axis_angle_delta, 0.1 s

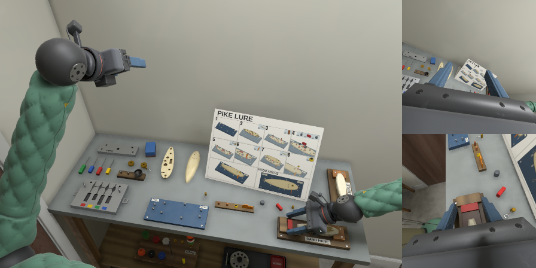R 581 73 893, -1 77 -64, 100 1 0, 58. L 565 567 1489, 83 -18 -52, 1 -94 35, 76. Base. Camera -59 242 1879, 72 16 -68, 20 -98 -3

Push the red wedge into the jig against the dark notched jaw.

right position: 0.0 -0.4 1.3; rotation: 0.70 -0.70 0.11 0.1; gripper: 6.4
left position: 1.9 0.8 -3.5; rotation: 0.85 0.23 0.47 1.5; gripper: 6.7
base: 0.0 0.0 0.0
